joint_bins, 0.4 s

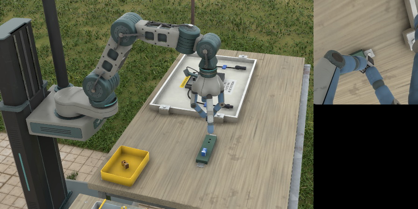R joints 14 -7 22 81 0 77 -21, 638 -86 92, 1 0 -100, 97 26 1, 5, tips 0 -11 156, 102 0 154, 0 13 157, -104 0 153. Torso joints 526. Base. Camera 809 -1336 898, -23 82 -52, 97 25 -4

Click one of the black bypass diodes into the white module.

124 101 108 156 129 119 61 0 128 128 128 126 128 129 128 128 128 132 128 130 128 128 128 128
